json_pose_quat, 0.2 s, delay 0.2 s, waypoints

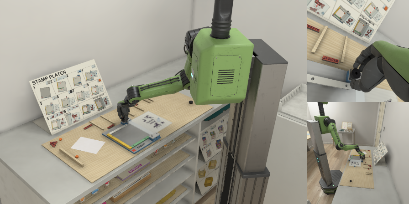R 365 -505 54, -3 -4 -100, 39 -92 2, 28, tips 14 25 124, 24 69 125, 6 68 125, -10 40 65. Base. Camera 425 1130 1067, -12 -87 -49, -99 12 2
{"arm": {"position": [0.365, -0.505, 0.054], "rotation": [0.015, 0.980, 0.200, -0.017], "gripper": 0.028, "thumb": [0.014, 0.025, 0.124], "index": [0.024, 0.069, 0.125], "middle": [0.006, 0.068, 0.125], "ring": [-0.010, 0.040, 0.065]}, "base": [0.000, 0.000, 0.000]}

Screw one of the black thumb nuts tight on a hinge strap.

{"arm": {"position": [0.366, -0.506, 0.053], "rotation": [0.077, 0.884, 0.458, -0.049], "thumb": [0.014, 0.026, 0.124], "index": [0.024, 0.067, 0.125], "middle": [0.006, 0.068, 0.124]}}
